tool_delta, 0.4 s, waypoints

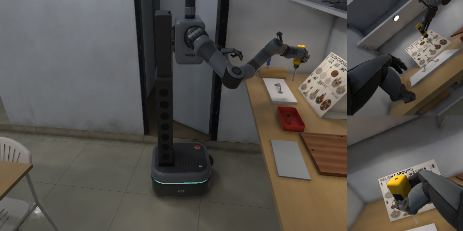R 733 419 1477, 51 53 68, 83 -10 -54, 36, tips 24 19 123, 26 71 125, 6 70 124, -14 68 120. L 448 549 1811, 59 79 -18, -75 61 23, 68, tips 17 -4 123, 27 -89 125, 6 -89 125, -13 -40 66. Base. Camera 702, 0 48 88, 100 1 0

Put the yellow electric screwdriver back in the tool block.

R502499503500500500485t501529492i499482495m500493498r500496499 L497500500500500500501t500500500i500500500m500500500r500500499 B525502618
